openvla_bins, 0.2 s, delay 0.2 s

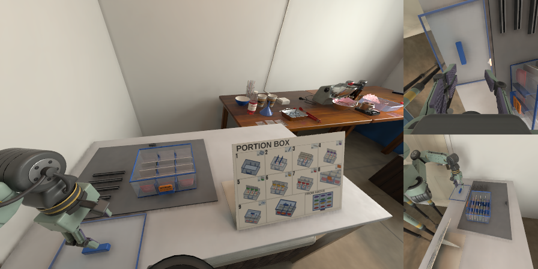R -287 254 369, 0 80 60, 9 -60 80, 60. Base. Camera 542, 0 -80 -60

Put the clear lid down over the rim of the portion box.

118 148 133 129 116 121 127 128 128 128
